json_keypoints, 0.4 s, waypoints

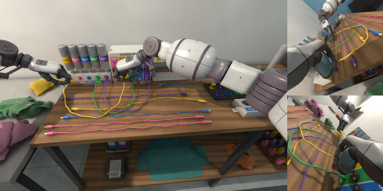R 891 51 860, 26 18 -95, 6 98 20, 0, tips 24 48 134, 28 68 136, 9 55 89. L 889 364 860, 26 -21 -94, -7 97 -23, 0, tips 25 -50 134, 28 -67 136, 9 -56 78. Base. Head -5 38. Camera 263 -7 1247, 78 -6 -62, -8 -100 0
{"right": {"points": [860.2, 29.7, 973.8, 890.2, 41.2, 857.7, 891.4, 60.8, 861.7], "thumb": [24.3, 48.1, 133.9], "index": [27.9, 67.6, 135.6], "middle": [8.6, 54.5, 88.6]}, "left": {"points": [858.0, 388.7, 973.0, 888.5, 373.2, 857.6, 889.9, 353.8, 862.3], "thumb": [25.0, -50.2, 133.8], "index": [27.8, -67.5, 135.7], "middle": [8.5, -55.7, 78.2]}, "base": [0.0, 0.0, 0.000], "head": [-0.080, 0.666]}

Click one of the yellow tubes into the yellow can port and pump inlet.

{"right": {"points": [861.5, 26.2, 970.7, 892.7, 41.0, 855.4, 893.8, 60.4, 859.9], "thumb": [24.3, 52.3, 131.4], "index": [27.8, 64.1, 133.9], "middle": [8.6, 54.5, 88.3]}, "left": {"points": [859.4, 389.2, 970.3, 890.4, 374.4, 854.9, 891.8, 355.0, 859.5], "thumb": [25.9, -63.0, 126.9], "index": [29.8, -54.5, 128.8], "middle": [8.5, -56.7, 76.7]}, "base": [-0.1, 0.0, 0.000], "head": [-0.079, 0.666]}
